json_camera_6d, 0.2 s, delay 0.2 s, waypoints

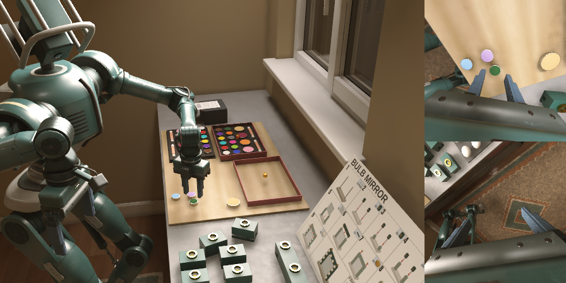R -275 176 869, 3 88 48, -21 47 -86, 110. L -63 165 1417, 3 87 48, 89 20 -41, 42. Base. Camera 878, -3 -88 -48
{"right": {"position": [-0.275, 0.176, 0.869], "rotation": [0.976, 0.075, -0.204, -0.214, 0.471, -0.856], "gripper": 0.110}, "left": {"position": [-0.063, 0.165, 1.417], "rotation": [0.455, -0.443, 0.772, 0.890, 0.195, -0.412], "gripper": 0.042}, "base": [0.000, 0.000, 0.000]}

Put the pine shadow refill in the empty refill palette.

{"right": {"position": [-0.275, 0.175, 0.870], "rotation": [0.976, 0.074, -0.204, -0.214, 0.471, -0.856], "gripper": 0.110}, "left": {"position": [-0.063, 0.170, 1.420], "rotation": [0.459, -0.440, 0.772, 0.888, 0.196, -0.416], "gripper": 0.042}, "base": [0.000, 0.000, -0.001]}
